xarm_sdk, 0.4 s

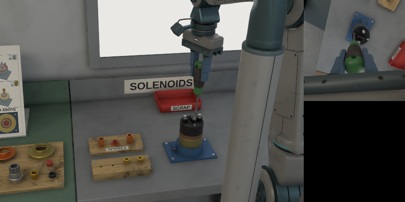R 458 118 281, 0 0 -100, 82 57 0, 31. Base. Camera -546 326 730, 88 -7 -47, -6 -100 3
arm.set_servo_cartesian([457.9, 117.9, 280.6, 179.8, 0.1, 124.6])
arm.set_gripper_position(243)
base.move(0.0, 0.0, 0.0)

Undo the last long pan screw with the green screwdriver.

arm.set_servo_cartesian([458.3, 118.0, 288.5, 179.8, 0.1, 125.5])
arm.set_gripper_position(168)
base.move(0.1, 0.0, 0.0)
